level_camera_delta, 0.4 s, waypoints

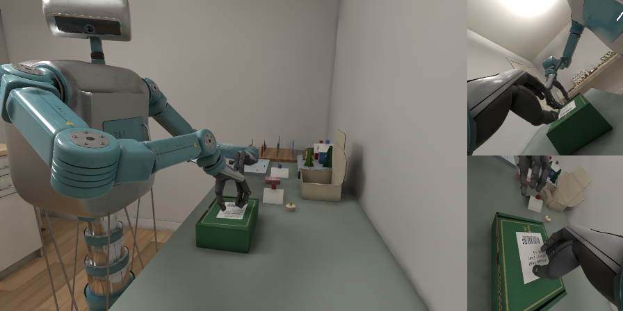R -6 315 713, 0 100 1, 84 -1 54, 37, tips 15 23 124, 21 74 125, 4 76 125. L 20 279 893, -17 58 -80, 12 82 56, 41, tips 15 -19 124, 21 -75 126, 4 -75 125. Base. Camera 412, 0 23 97, 100 -1 0

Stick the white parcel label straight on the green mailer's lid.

R505501528499500500504t500496500i500502500m500500500 L496482531500500500511t500506500i500495500m500495500 B500500500
